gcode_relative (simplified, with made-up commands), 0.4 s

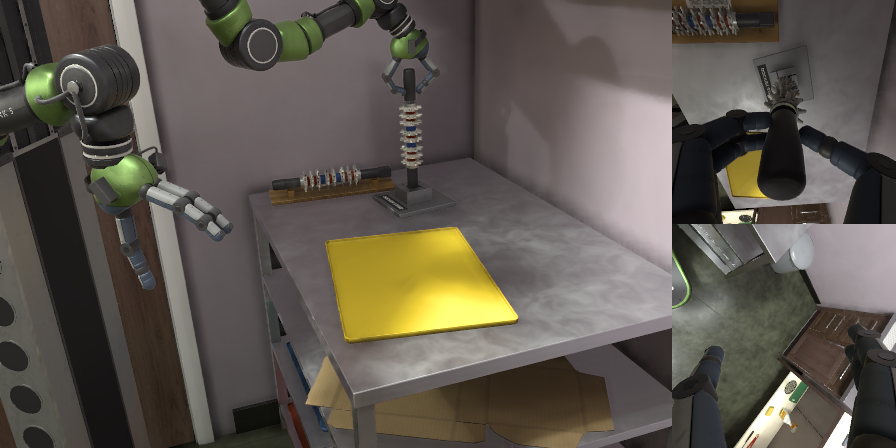R 304 -238 1079, 57 -6 -82, 82 -7 57, 126, tips 0 -75 146, 12 74 147, -12 74 147. L 488 649 1080, -1 0 -100, 96 28 -1, 23, tips 0 22 129, 12 -19 130, -12 -19 130. Base. Camera 699 -939 1435, -24 89 -39, 97 22 -7

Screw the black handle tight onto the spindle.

T1 G91 G1 X-0.3 Y0.3 Z0.1
T2 G91 G1 X-0.7 Y0.0 Z-0.6 A-0.1 B-0.1 C-50.7 S7.1
T2 M100 (thumb) 0.0 -4.7 -3.0
T2 M100 (index) 0.0 0.0 -1.4
T2 M100 (middle) 0.0 0.7 -1.6
